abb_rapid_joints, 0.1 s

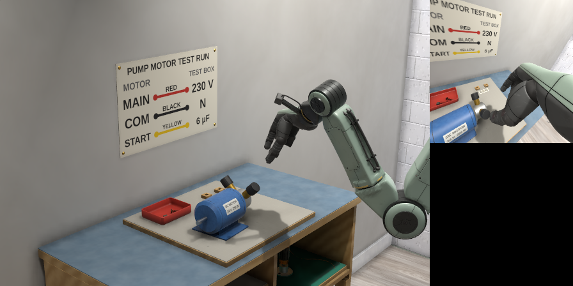R joints -14 17 134 -40 -109 59, 594 2 227, 46 9 -89, 42 -90 12, 38, tips 19 17 149, 20 95 150, 8 52 90, -13 48 79. Torso joints 609. Base. Camera 38 1484 751, 42 -86 -30, -90 -44 0
MoveAbsJ [-13.9,16.9,134.3,-39.7,-108.7,58.7], vmax, fine, tool0;
g_MoveTo 37.8;
Set_thumb [19.4,16.8,148.7];
Set_index [19.7,95.3,150.0];
Set_middle [7.6,52.2,89.8];
Set_ring [-13.4,48.4,79.5];
Set_torso [609.3];
Set_base [0.0,0.0,0.0];

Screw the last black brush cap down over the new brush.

MoveAbsJ [-13.6,17.4,134.7,-39.2,-109.1,56.2], vmax, fine, tool0;
g_MoveTo 38.1;
Set_thumb [19.5,16.6,148.7];
Set_index [20.0,95.8,150.2];
Set_middle [7.4,52.3,89.2];
Set_ring [-13.2,48.3,79.1];
Set_base [0.1,0.0,0.0];
